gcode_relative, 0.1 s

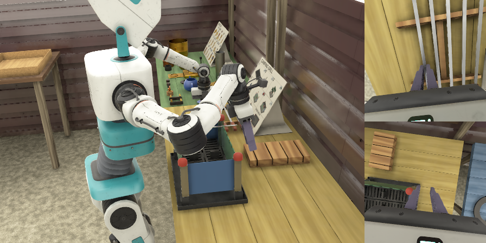R 405 -340 274, 24 0 -97, -20 -98 -5, 34. L 513 419 28, 0 0 -100, 98 -20 0, 9. Base. Camera -123 -1408 920, 24 87 -43, 95 -29 -6

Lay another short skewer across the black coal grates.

T2 G91 G1 X0.1 Y-1.1 Z13.7 A0.0 B0.0 C0.0 S0.1
